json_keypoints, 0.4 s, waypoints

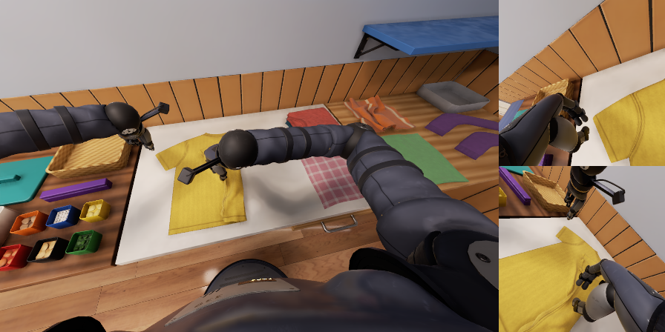R 422 19 909, 0 0 -100, 92 39 0, 23, tips 15 29 123, 23 67 125, 7 67 125, -10 40 66, -21 39 60. L 603 256 888, 0 0 -100, -87 -49 0, 8, tips 16 -39 121, 23 -62 124, 6 -62 123, -10 -40 64, -21 -39 58. Base. Head -11 53. Camera 123 -14 1333, 59 -12 -80, -20 -98 0
{"right": {"points": [421.9, 19.2, 1029.1, 402.7, 10.6, 909.0, 442.0, 27.2, 909.1], "thumb": [15.5, 29.1, 123.3], "index": [23.3, 66.6, 125.0], "middle": [6.6, 67.2, 125.0], "ring": [-9.9, 40.2, 65.9], "little": [-21.3, 39.1, 59.6]}, "left": {"points": [602.6, 256.0, 1008.0, 590.7, 249.3, 888.0, 614.8, 262.9, 888.0], "thumb": [16.4, -39.0, 120.8], "index": [22.9, -61.5, 123.9], "middle": [6.0, -61.9, 123.2], "ring": [-9.6, -40.0, 64.2], "little": [-21.4, -39.1, 57.7]}, "base": [0.0, 0.0, 0.000], "head": [-0.199, 0.931]}

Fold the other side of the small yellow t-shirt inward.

{"right": {"points": [344.4, 155.9, 981.8, 321.6, 147.5, 861.8, 367.4, 163.3, 861.8], "thumb": [14.6, 25.3, 124.2], "index": [23.3, 68.7, 125.1], "middle": [6.6, 68.4, 125.9], "ring": [-10.0, 40.2, 66.6], "little": [-21.0, 39.2, 60.2]}, "left": {"points": [610.2, 250.0, 975.6, 589.3, 238.7, 855.5, 631.3, 261.4, 855.6], "thumb": [15.3, -25.0, 124.6], "index": [23.7, -68.3, 125.7], "middle": [6.4, -68.2, 125.4], "ring": [-9.6, -40.0, 66.3], "little": [-21.1, -39.1, 59.9]}}
